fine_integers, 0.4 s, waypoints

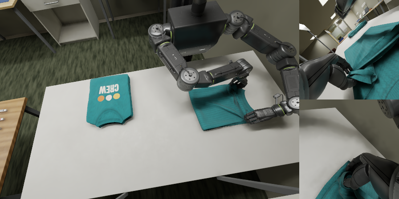R 320 232 41, 0 -24 -97, 0 97 -24, 21, tips 12 22 104, 18 56 105, 3 56 106, -11 57 102, -23 59 92. L 544 223 41, 0 -30 -95, 0 95 -30, 22, tips 13 -22 104, 18 -57 105, 3 -57 105, -10 -57 102, -23 -59 92. Base. Camera 718 -305 815, -45 -1 -89, 15 99 -8
31985,23177,4089,37,-31169,3844,2130,1221,2250,10442,1785,5639,10544,346,5641,10563,-1072,5689,10246,-2319,5858,9184,54392,22329,4138,53,-31044,4716,2215,1273,-2180,10448,1766,-5659,10507,342,-5652,10513,-1049,-5717,10242,-2323,-5852,9159,0,0,0

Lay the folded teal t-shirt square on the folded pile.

32139,23683,3929,21,-31296,2846,2999,1222,1832,10469,1776,6084,10543,348,6110,10557,-1071,6065,10245,-2317,6304,9184,54278,22819,4009,59,-31181,3457,3032,1248,-1764,10444,1757,-6083,10502,345,-6068,10491,-1048,-6139,10240,-2310,-6265,9157,-1,-16,-1
